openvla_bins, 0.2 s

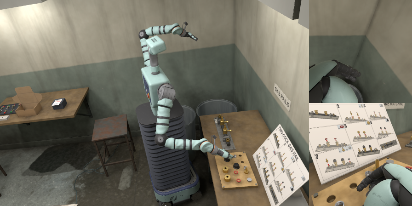R 514 349 1649, 74 24 62, 51 39 -76, 20, tips 13 17 104, 13 62 105, 5 36 63. L 348 -535 2049, 83 54 -10, -25 21 -94, 81, tips 13 10 103, 18 -89 104, 3 -89 105. Base. Camera 1287, -16 -83 -53

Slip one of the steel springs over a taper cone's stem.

129 131 130 128 129 129 64 128 128 128 128 128 128 128 128 128 128 128 128 128 128 128 255 128 128 128 128 128 128 128 128 128 128 128 128
